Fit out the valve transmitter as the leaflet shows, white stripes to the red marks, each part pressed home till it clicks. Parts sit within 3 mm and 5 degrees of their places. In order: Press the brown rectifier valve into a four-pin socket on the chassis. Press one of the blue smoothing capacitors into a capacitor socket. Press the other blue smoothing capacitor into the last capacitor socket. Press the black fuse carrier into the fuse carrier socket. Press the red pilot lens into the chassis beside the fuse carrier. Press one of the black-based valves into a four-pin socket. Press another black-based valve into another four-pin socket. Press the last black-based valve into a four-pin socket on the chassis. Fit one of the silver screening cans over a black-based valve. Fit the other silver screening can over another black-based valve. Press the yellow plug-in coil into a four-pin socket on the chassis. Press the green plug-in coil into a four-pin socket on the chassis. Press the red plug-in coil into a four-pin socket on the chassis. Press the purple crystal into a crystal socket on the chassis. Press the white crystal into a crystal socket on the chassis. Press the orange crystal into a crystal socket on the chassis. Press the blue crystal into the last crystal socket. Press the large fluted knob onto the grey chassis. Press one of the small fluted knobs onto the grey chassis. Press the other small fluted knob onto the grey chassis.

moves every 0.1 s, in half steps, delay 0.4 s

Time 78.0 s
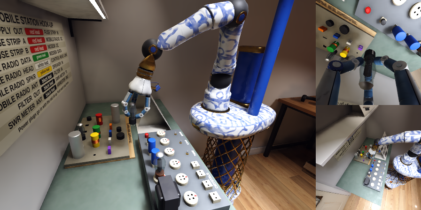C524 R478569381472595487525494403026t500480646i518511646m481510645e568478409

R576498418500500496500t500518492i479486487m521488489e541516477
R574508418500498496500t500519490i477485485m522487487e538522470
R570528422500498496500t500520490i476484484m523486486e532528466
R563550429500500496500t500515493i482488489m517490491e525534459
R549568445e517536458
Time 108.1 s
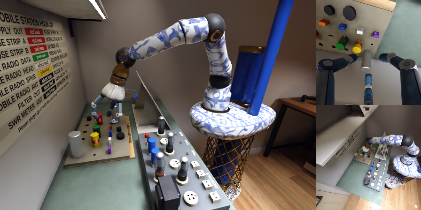C524 R445576385465593487497485401056t500464646i531518646m469518646e543494402

R457526485
R479516491
R492506497
hold
R500500500
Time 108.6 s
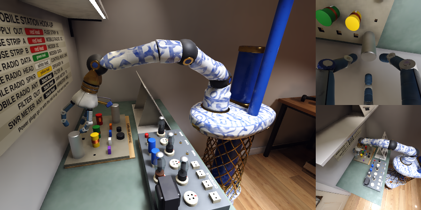C524 R421581377463591484493480402056t500464646i531518646m469518646e523514403

R500502500
R500520500
R500540500
R498546500
R500538500
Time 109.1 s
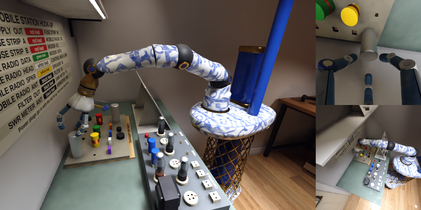C524 R418583376462591483494479402056t500464646i531518646m469518646e521517404

R500524500
R502514500
hold
R500500500
hold
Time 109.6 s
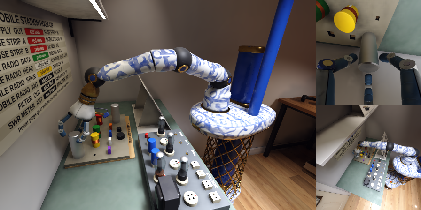C524 R418592375462591483494479402056t500464646i531518646m469518646e520520403

hold
Rt500501500i498499500m501499500
Rt500504500i496498500m504498500
hold
Rt500504500i496498500m504498500
Rt500504500i496498500m504498500
Ri496497500m504498500
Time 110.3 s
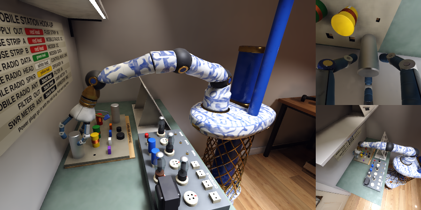C524 R418594375461591483494479402055t500464646i530518646m469518646e520521403

Rt500501500i497498499m503498499
Rt500510497i486492495m513492495
Rt500518493i477486488m522487489
Rt500522491i473484486m526485487
R500498500m524486487
R506482499m523487488e511492491
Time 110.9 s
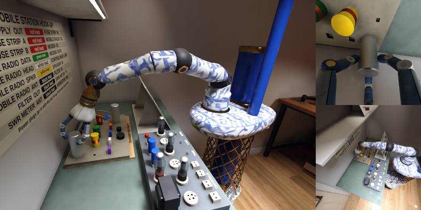C524 R418594375462591483494479402046t500469646i527516647m474515647e520521403

R517462494
R542452485
R565450478
R582450470500502498500
R593452467
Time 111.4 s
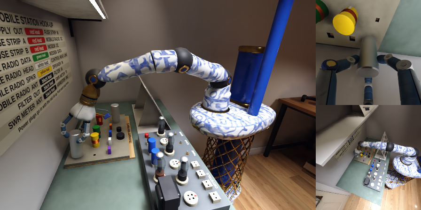C524 R419591375462591483494479402041t500470646i525515646m476514645e520520403

R597454465502500496500
R599454465
R597454465502500496500e584454488
R597454465e584460492
R597454463502500496500i475484486m522487489e581462498
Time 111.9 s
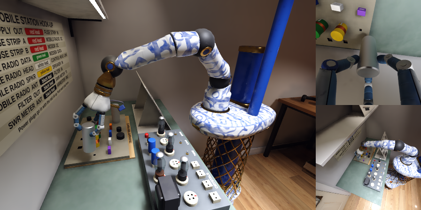C524 R438579368462591482493478403041t500470646i525515646m476514645e537504397

R597454463501500494500e578466503
R597454463e575470509
R597454463502500496500
R597454463502500496500
R597456463
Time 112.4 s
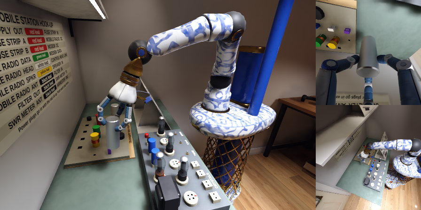C524 R467565358464592483493479402041t500470646i525514646m476514645e564489395

R599460463502500496500
R601462462
R603472460500500496500e563492514
R603484462500500496500
R593508467
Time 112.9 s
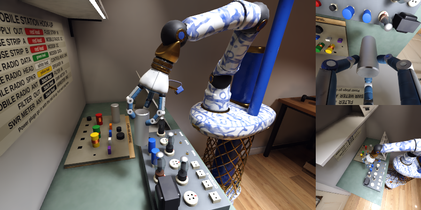C524 R491555350466593484493480402041t500470646i525514646m476514645e579483399

R576530473502500496500i475483486
R547540481
R521540490
R508526499
hold
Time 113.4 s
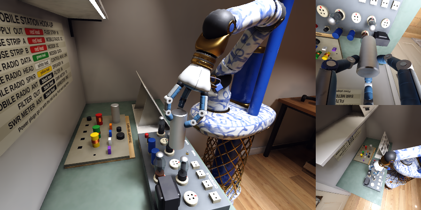C524 R517552341468593485492482402041t500470646i525514646m476514645e596481404

hold
hold
R502510504500500502500t500521491i475483486m521487490
R503526508502500504500
R503550506502500504500e514516486
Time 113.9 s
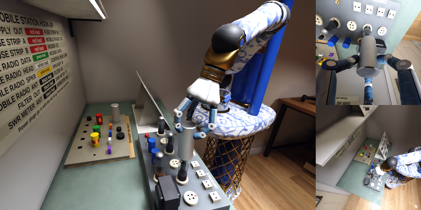C524 R522559339469594486492482402041t500470646i526514646m477514645e599482402

R502572502e509522475
R500584502
R500582504
R500560504
R500532502
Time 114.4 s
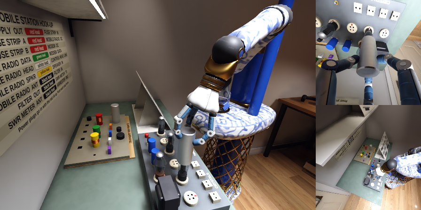C524 R522567340467593486492483402041t500470646i526514646m477514645e601484401

R500512502
hold
hold
hold
R500502496
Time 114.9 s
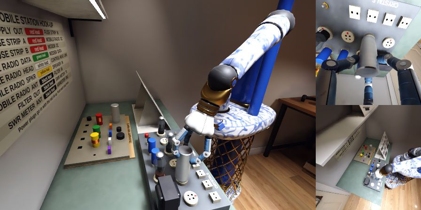C524 R522583340467593486492483402041t500470646i526514646m477514645e599489395

R499508494502500498500
R498510496
R500512500500500498500
R500516500
R500522502
R500526502
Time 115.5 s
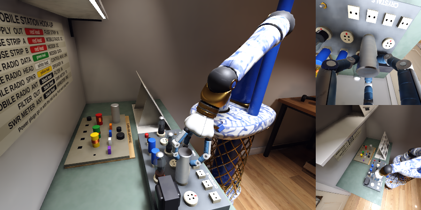C524 R522584339468594487492484402041t500470646i526514646m477514645e599489394

R502526502m520487491
R500526500t500519492i475485487m523486488
R498520498e503514490
R498504498
R498490498
